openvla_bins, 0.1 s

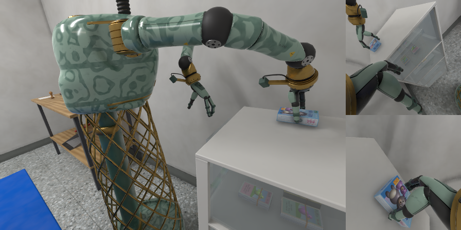R 380 -2 487, 22 94 25, 63 -33 71, 62, tips 13 2 105, 17 76 105, 3 77 105. L 110 -19 664, -5 89 46, -78 -32 54, 81, tips 13 10 103, 18 -89 104, 3 -90 105. Camera 446, -9 -93 -36

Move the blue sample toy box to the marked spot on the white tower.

127 121 125 128 128 128 150 128 128 128 128 128 128 128 128 128 128 128 128 128 128 128 255 128 128 128 128 128 128 128 128 128
